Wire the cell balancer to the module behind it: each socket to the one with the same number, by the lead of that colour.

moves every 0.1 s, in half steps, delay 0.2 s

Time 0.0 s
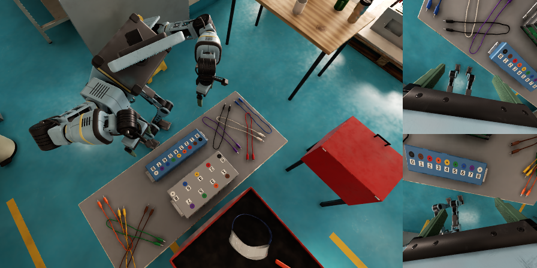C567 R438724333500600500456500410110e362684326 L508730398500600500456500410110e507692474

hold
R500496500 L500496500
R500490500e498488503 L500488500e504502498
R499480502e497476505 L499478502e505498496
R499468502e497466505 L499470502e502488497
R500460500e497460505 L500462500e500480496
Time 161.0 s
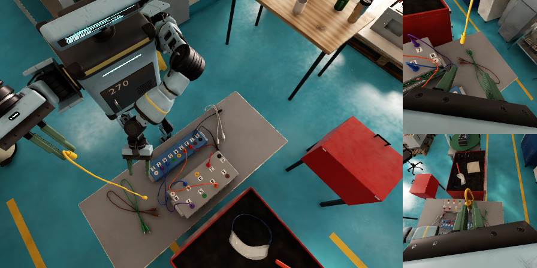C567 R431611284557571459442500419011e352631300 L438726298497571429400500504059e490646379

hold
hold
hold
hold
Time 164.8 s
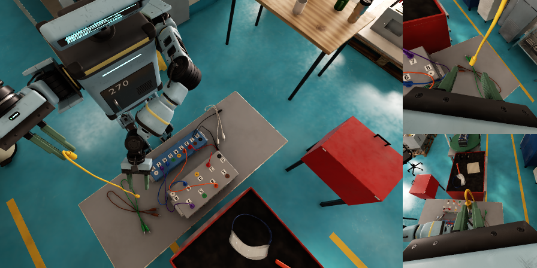C567 R431611284558570459442500419011e351631300 L438727282497572430400500505047e487657374

L498500480e491520495
hold
hold
L502500501500500500460
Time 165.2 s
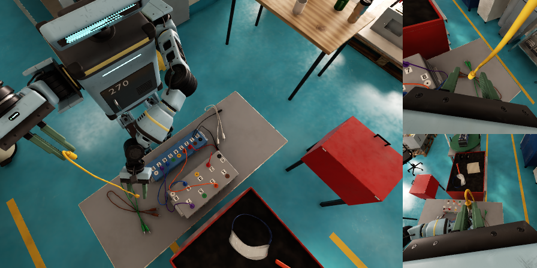C567 R431611284558570459442500419011e351631300 L438727275497572430400500505045e484663372

L503500500500500500460
L501500498500500500460
L500500500500500500470
hold
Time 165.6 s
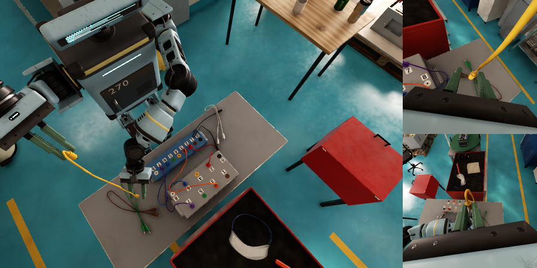C567 R431611284558570459442500419011e351631300 L438727275497571430400500505030e484664372

hold
R500502500 L504500501
R500520503503500503500 L519500508500496500500
R503540505505498507500 L537500518500490500500
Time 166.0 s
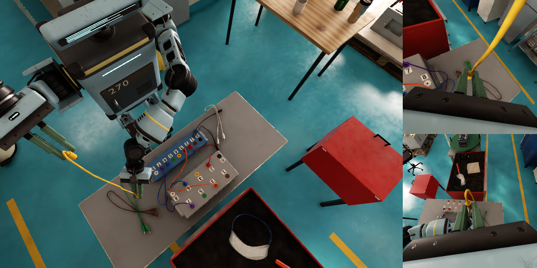C567 R431611284558570459442500419011e351631300 L438728275497571430400500505011e484664372

R506562508507498511500 L562500528500486500500
R507576511508498512500 L579500536500482500500
R508588512510496513500 L588502541500480500500
R507592514511496515500 L589502543500480500500
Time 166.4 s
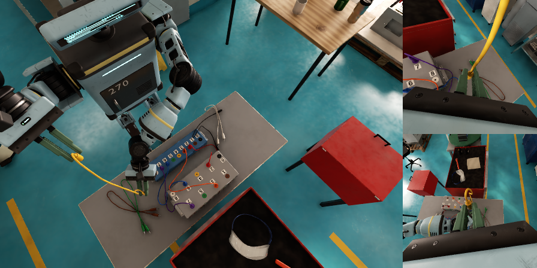C567 R431619285555574461443500418011e351635298 L446727279501571430400500498011e490662375

R505596512510498516500 L592500542500480500500
R507596514510496516500e493530489 L589500543500480500500
R507596514510496516500 L591502544500478500500
R507596514511498515500 L591500544500478500500
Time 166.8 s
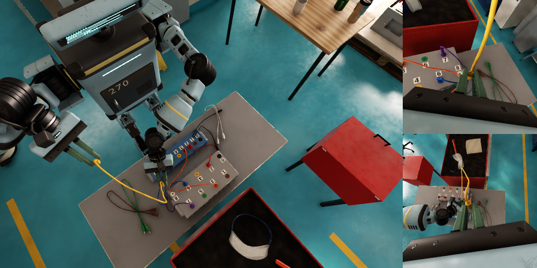C567 R433639288547582468444500417011e349643294 L466728288511571431401500484011e504659382

R507596514511498515500 L591500544500480500500
R505596512510496516500 L591504541500480500500
R507592514510496516500 L574522535500482500500
R507592514510496516500e506526492 L557540529501486498500
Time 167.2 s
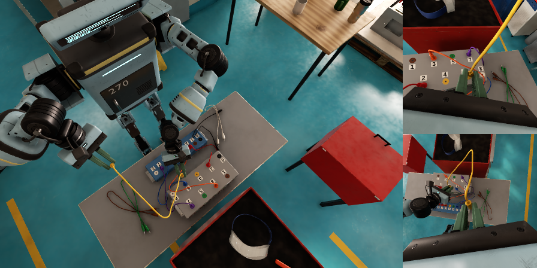C567 R435660291538589476446500416011e349650292 L486728297522571433405500468011e515657391

R507586511509498515500 L531554515e510528503
R505578509508498512500 L512558505e501532493
R504560508505498509500 L500554500e496534489
R501542506504498508500 L500544500
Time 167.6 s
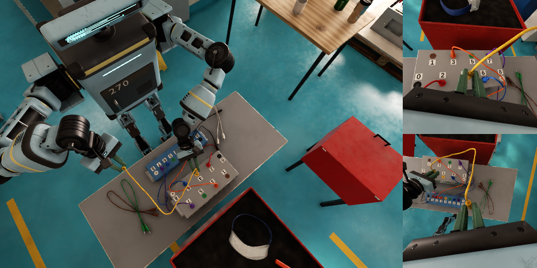C567 R436680294528595483448500414011e351656290 L498735303529571436409500459011e521661396

R502522504 L500524500
L500510500
hold
R500500500
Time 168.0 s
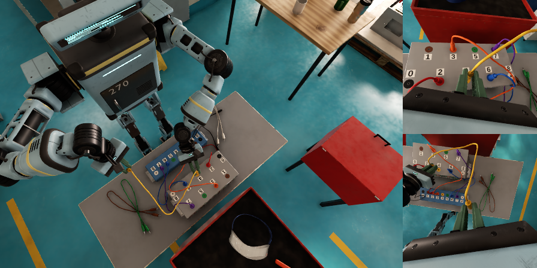C567 R437690295522597487449500414011e353660289 L499745303529571436409500459011e520667394

hold
hold
hold
R500498500 L499502502
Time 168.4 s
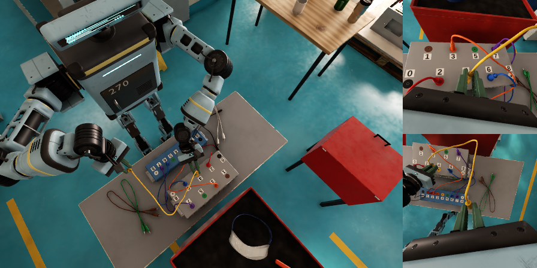C567 R437690295522597487449500414011e353660289 L499745303529571436409500459011e520667394

R506488502497502495500 L500510503496498499500
R513476506493504489500 L501518506494498498500
R521460512490504484500 L501520506
R527448514487506479500 L502518501498498499500
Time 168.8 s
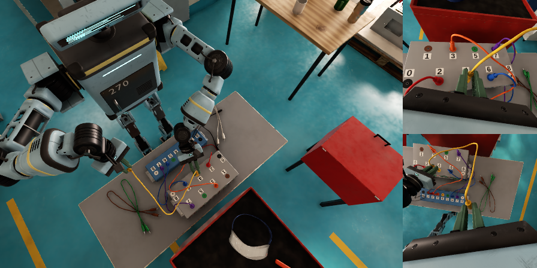C567 R437689295524596486449500414011e353660289 L498746303529570435409500459011e520668394

R530440514485508474500 L500520500
R534434515483508473500 L500524500
R534432518483508473500 L499528502
R534430518482508472500e515468507 L499530502
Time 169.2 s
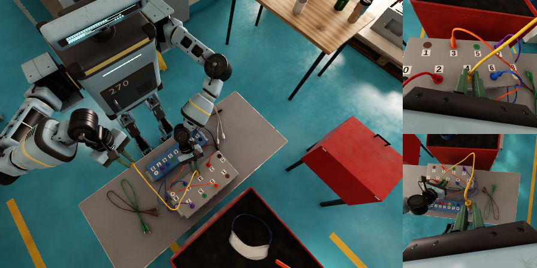C567 R443679298537590475445500417011e354656290 L499750304531568434409500457011e520672394

R534432515480508473500e516466508 L499528502
R535434514479508475500
R532438511481508476500 L499516502
R528444510484506479500 L499512502
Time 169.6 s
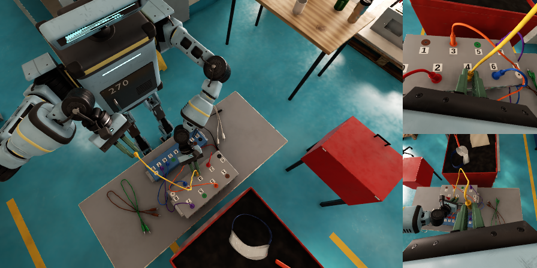C567 R450663302552576461440500420011e358649291 L499752304531567433410500457011e519674394

R519456508487504484500 L499510502
R512466507490504490500
R506482505495502493500
hold
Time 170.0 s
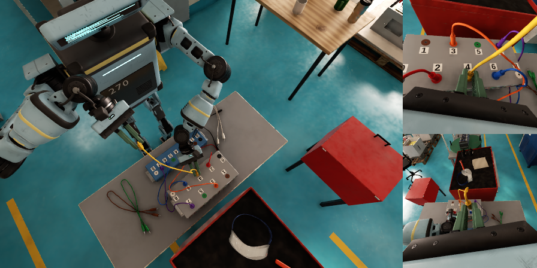C567 R456652305560562450436500423011e363644293 L499752304531568433409500457011e520674394

hold
hold
hold
R503500497
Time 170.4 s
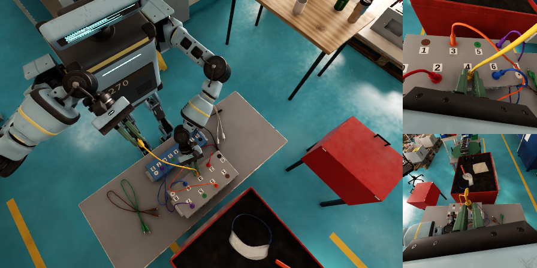C567 R457650305561559448435500424011e364643293 L499752304531568434409500457011e519674394

hold
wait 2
L499506502
L499502502502502501510
L499500502502502501508
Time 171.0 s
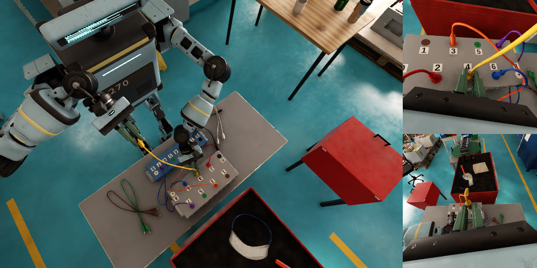C567 R457649305561559448435500424011e364643293 L499752304531568434409500457011e519674394

R500500500
hold
R502502501 L500498503
R510506516 L497482510
